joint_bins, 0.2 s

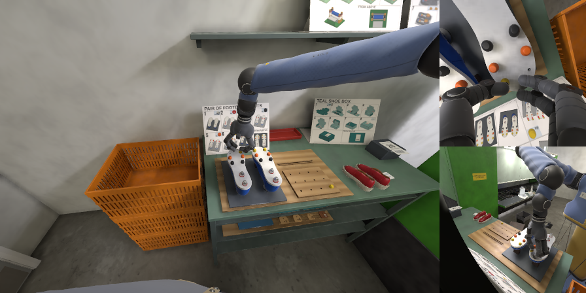R joints 112 7 -110 98 -65 19 94, 710 155 136, 0 8 -100, 3 100 8, 14, tips 0 -18 154, 15 19 160, -15 18 160. Torso joints 662. Base. Camera 133 27 639, 72 29 -63, 37 -93 0

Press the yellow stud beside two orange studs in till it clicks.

128 128 128 128 128 128 128 28 128 128 129 128 128 128 128 128 128 128 128 128 128
